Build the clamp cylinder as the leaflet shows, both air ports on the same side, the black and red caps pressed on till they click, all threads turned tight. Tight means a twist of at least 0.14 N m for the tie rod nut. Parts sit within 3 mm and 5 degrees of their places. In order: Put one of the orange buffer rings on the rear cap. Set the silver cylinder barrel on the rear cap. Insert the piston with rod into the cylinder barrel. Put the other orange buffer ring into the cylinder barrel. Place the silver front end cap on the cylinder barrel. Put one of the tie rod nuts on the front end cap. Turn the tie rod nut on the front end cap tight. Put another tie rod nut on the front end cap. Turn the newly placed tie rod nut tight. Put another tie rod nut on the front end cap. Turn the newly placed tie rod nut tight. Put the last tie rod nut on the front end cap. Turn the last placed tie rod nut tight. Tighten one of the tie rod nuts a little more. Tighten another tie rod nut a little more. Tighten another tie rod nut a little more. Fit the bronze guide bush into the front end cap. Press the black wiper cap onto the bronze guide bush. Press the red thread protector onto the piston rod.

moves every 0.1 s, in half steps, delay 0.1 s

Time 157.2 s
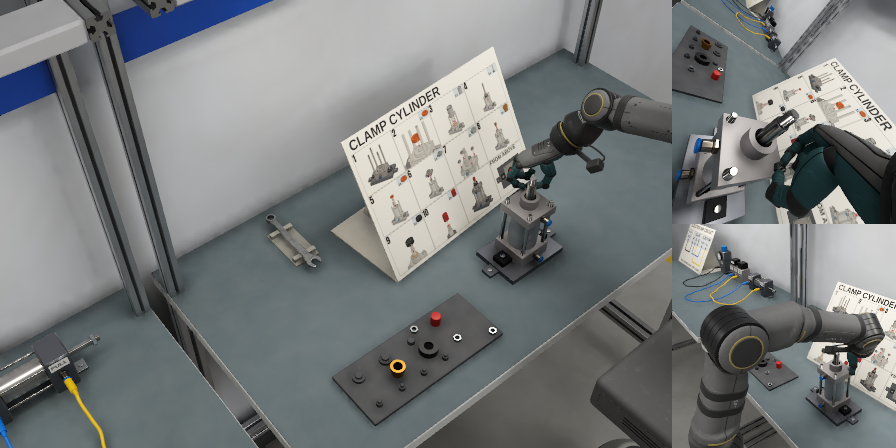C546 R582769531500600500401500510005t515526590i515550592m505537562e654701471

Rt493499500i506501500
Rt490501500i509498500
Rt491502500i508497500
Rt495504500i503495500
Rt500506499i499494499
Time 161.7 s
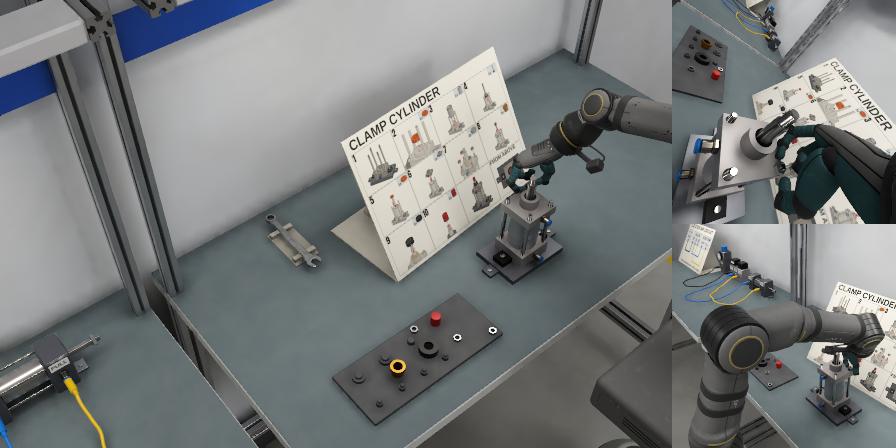C546 R582769531500600500401500510004t505527590i525550592m505537562e654701471

Rt505505499
Ri497496499
Rt504503499i496497498
Rt505502499
Ri496497498
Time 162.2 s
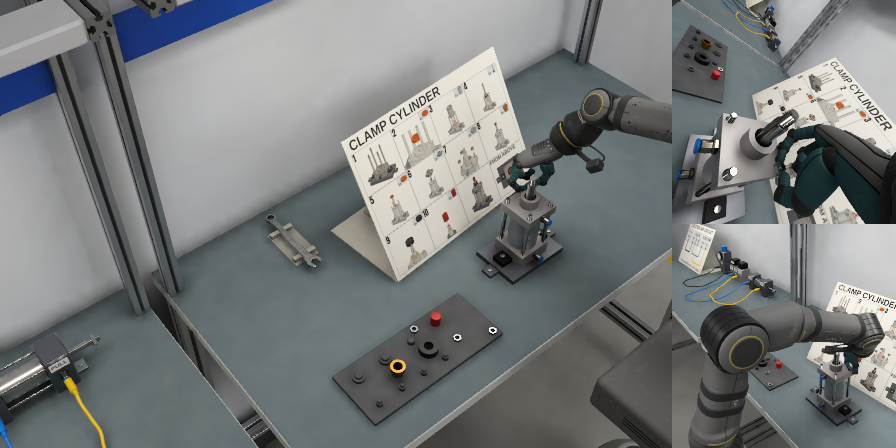C546 R582769531500600500401500510000t508530590i521547592m505537562e654701471

Rt506503498i497497498
Rt506503498i497497498
Rt506504498i497496498
Ri498496498
Rt502499500i498501500
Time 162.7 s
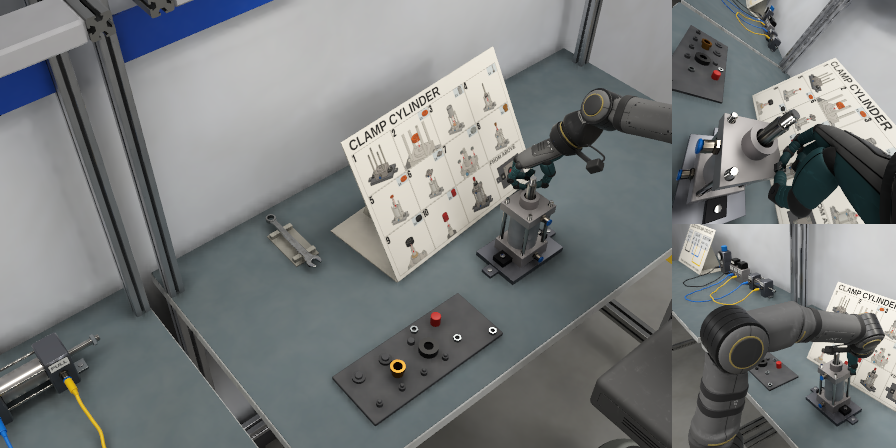C546 R582769530500600500400500510002t514528590i516549592m505537562e654701471

Rt502497500i499504500
Rt501497500i499506500
Rt499498499i502505500
Rt494499500i505502500
Rt491501500i509498500
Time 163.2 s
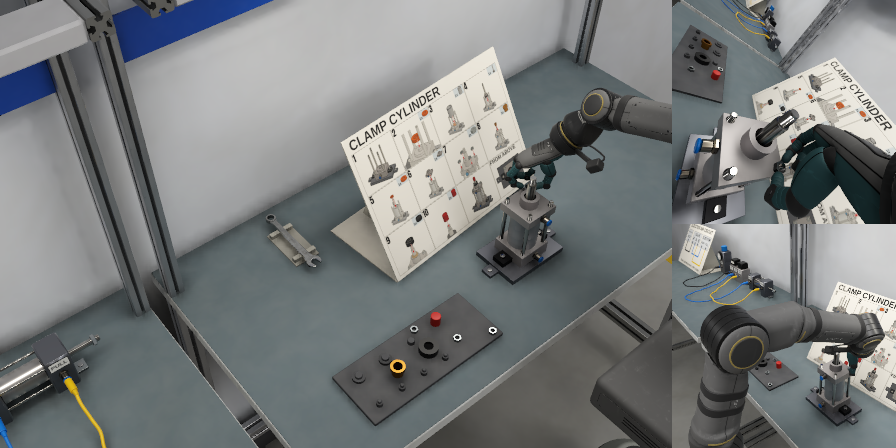C546 R582769531500600500401500510008t515525590i516554592m505537562e654701471

Rt490502500i508497500
Rt494503500i504496500
Rt500505499i500494499
Rt504507499i497493499
Rt505507498i496493498
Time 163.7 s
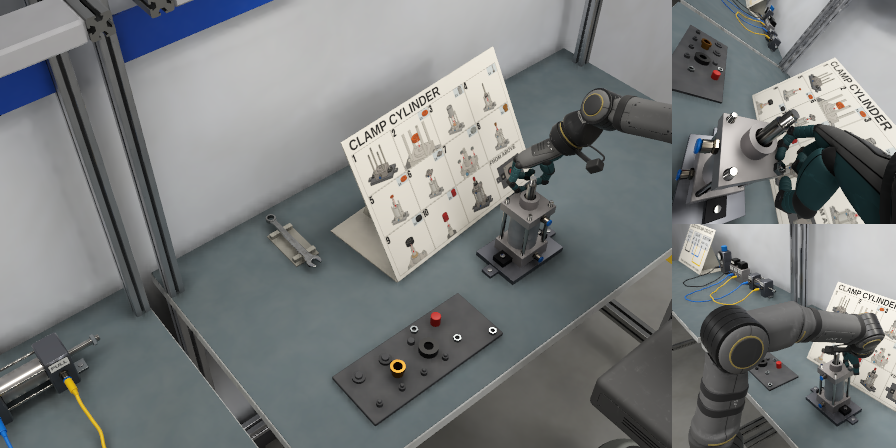C546 R582769531500600500401500510002t506528590i524548591m505537562e654701471

Rt504504499
Rt504503499i497496498
Rt505502499i497497498
Rt505502499i496497498
Rt506502499i496497498
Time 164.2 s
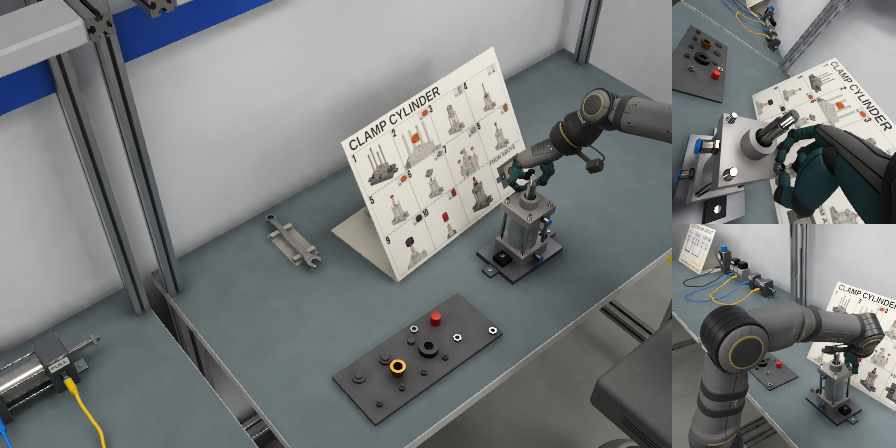C546 R582769531500600500401500510000t508530590i521548592m505537562e654701471

Rt506503498i496497497
Rt506503498i497496498
Rt505504498
Rt504504498i499496498
Rt502498500i499503500
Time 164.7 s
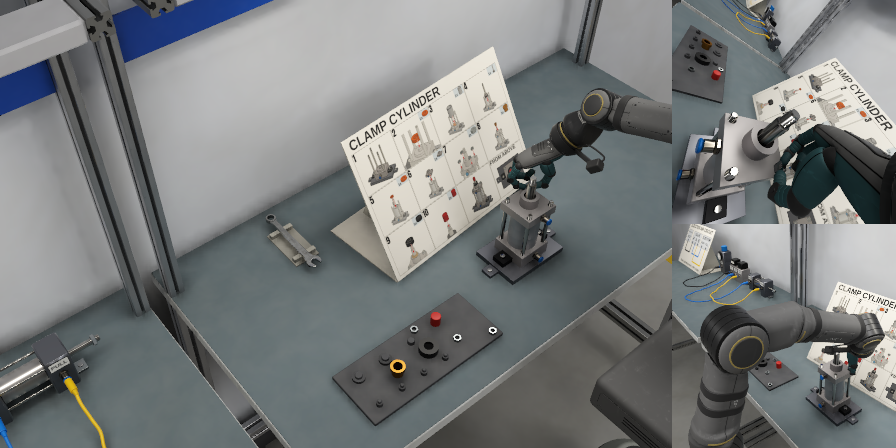C546 R582769531500600500400500510002t514528590i516549592m505537562e654701471

Rt502496500i499506500
Rt500496500i500506500
Rt496498500i503503500
Rt492500500i508499500
Rt490502500i510497500
